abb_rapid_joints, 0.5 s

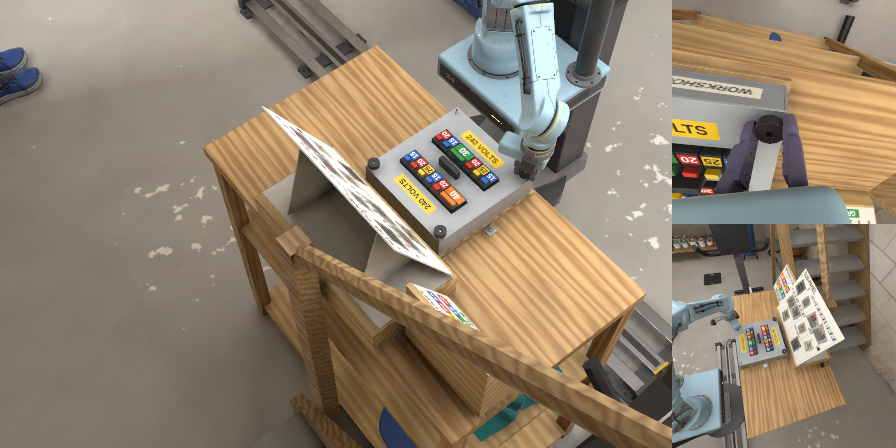R joints -45 27 13 102 -24 60 23, 349 403 83, 0 0 -100, -38 92 0, 25. Torso joints 452. Base. Camera 1253 1090 1613, -27 -47 -84, -81 59 -6
MoveAbsJ [-44.8,27.5,13.1,101.8,-24.0,60.2,22.8], vmax, fine, tool0;
g_MoveTo 25.5;
Set_torso [451.8];
Set_base [0.0,0.0,0.0];

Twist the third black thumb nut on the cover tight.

MoveAbsJ [-53.2,27.8,0.0,100.3,-16.0,60.2,68.5], vmax, fine, tool0;
g_MoveTo 0.0;
Set_base [0.0,0.1,0.0];
